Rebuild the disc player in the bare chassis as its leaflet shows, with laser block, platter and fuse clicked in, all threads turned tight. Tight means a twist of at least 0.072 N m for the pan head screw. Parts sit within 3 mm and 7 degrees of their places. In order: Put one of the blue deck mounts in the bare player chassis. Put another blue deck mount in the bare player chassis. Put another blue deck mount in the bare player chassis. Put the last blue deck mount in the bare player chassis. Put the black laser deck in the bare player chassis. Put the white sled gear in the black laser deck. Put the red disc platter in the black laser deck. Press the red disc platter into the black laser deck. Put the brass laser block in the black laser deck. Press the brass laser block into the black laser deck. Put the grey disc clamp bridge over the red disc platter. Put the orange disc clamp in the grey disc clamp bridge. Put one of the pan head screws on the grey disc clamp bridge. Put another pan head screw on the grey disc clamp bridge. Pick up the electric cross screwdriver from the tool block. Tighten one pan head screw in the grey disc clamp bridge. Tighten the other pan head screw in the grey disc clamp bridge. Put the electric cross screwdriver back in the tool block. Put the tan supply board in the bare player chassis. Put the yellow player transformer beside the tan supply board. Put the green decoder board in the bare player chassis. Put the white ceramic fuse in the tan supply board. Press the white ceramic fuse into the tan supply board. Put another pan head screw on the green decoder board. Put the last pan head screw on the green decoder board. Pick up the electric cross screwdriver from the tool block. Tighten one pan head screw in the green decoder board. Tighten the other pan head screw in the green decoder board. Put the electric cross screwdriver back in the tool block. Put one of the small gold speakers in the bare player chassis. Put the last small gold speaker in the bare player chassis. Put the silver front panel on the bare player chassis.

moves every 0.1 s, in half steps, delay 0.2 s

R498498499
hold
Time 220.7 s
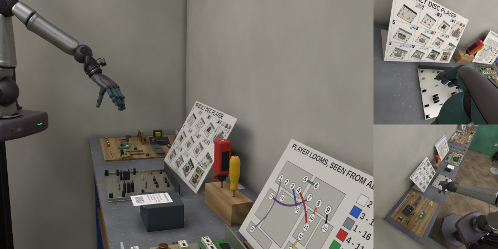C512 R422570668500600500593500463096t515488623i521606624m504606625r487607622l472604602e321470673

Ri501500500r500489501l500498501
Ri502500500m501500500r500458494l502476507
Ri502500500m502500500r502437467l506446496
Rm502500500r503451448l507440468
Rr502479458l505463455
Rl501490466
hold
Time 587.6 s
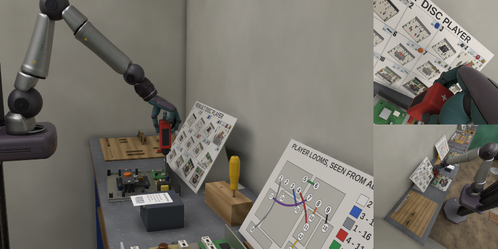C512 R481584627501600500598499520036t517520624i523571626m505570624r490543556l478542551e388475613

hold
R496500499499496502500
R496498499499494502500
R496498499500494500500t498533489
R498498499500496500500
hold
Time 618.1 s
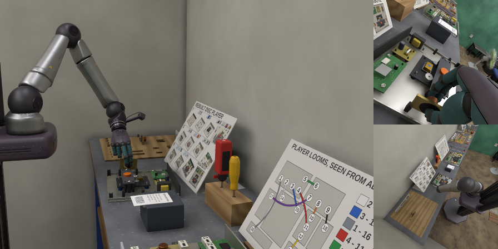C512 R444621638515598487521484404017t515528624i523560625m506560625r490543556l478542551e382500671

R497502497500500492500
R497502497500500492500
R497504497502500492500
R495508496502500494500
R495514496501500496500e501512511
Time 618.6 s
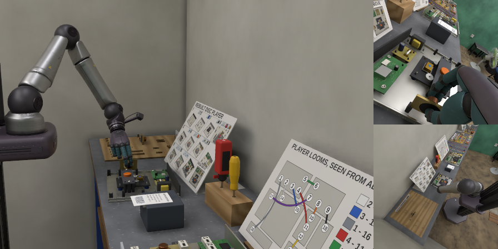C512 R444622638520597488521484403017t515528624i523560625m506560625r490543556l478542551e379502673

R497522497e508518513
R497528497501500498500
R499522497
hold
hold
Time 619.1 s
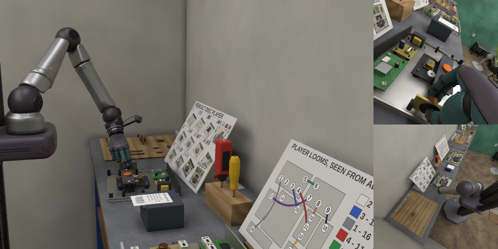C512 R444625638522597488520484403017t515528624i523560625m506559625r490543556l478542551e380505676

hold
R499492497
R499476497
R499462497
R497454497
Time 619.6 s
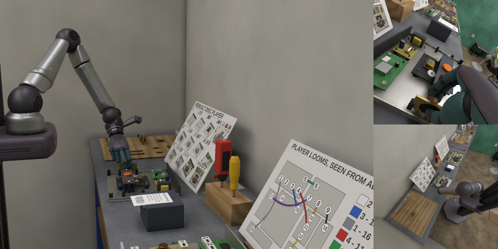C512 R444625638522597488520483403017t515528624i523560625m506560625r490543556l478542551e379504676

R497466497
hold
hold
R500496500
hold
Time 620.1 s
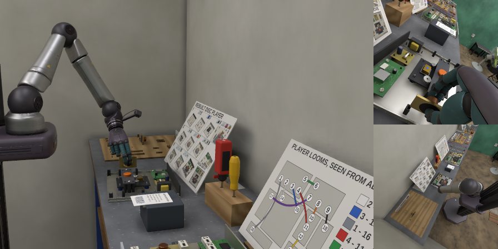C512 R444619637522597489520484403017t515528624i523560625m506560625r490543556l478542551e377499672

hold
R501500498500500506500
R501500498500498513500
R501504498500498513500
R501508496501500509500
R499510497501500504500
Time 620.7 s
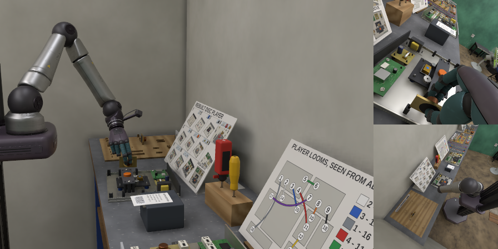C512 R444619638517598489522485404017t515528624i523560625m506560625r490543556l478542551e380498670

R499510497
R501506498
R504504499
R504502499501500496500
R501502498502500494500
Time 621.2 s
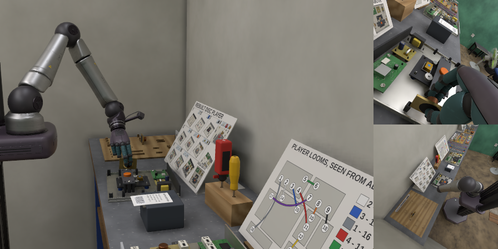C512 R444621638515598489522486404017t515528624i523560625m506560625r490543556l478542551e381500671

R497502497502500492500
R496502499502500492500
R497504497502500492500m500494498
R497504497502500492500
R497508497
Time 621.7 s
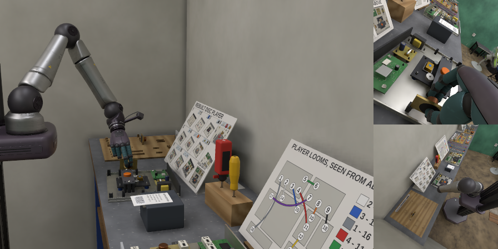C512 R444621638519598490521486403017t515528624i523560625m506560625r490543556l478542551e380501672

R496514499501500496500
R496522499
R496528499
R497522497
hold
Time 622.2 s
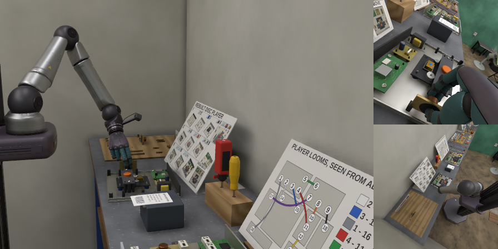C512 R444625638522597490521486403017t515528624i523560625m506560625r490543556l478542551e379504675

R499510497
hold
hold
R499492497e502488488
R499476497e496476480
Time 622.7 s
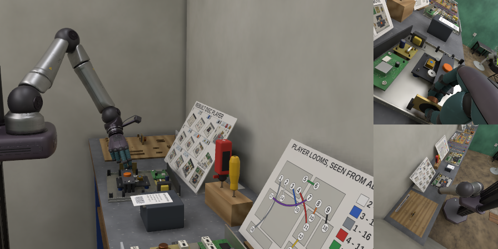C512 R444625638522597489521485403017t515528624i523560625m507560625r490543556l478542551e379505676

R499462497e492464470
R499454497e489460469
R499466497e490472478
Re495486488
hold
